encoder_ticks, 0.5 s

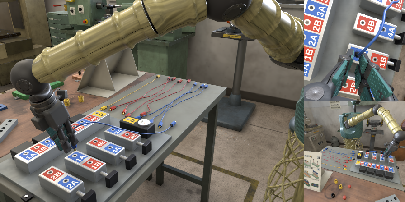R joints 116 -7 -45 71 34 -74 123, 824 -491 117, -27 -6 -96, -31 95 3, 14. Torso joints 635. Camera 1036 171 548, -57 -71 -42, -77 63 -1
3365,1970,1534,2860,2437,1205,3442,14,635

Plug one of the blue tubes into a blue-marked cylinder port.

3363,1974,1534,2855,2440,1208,3441,0,635
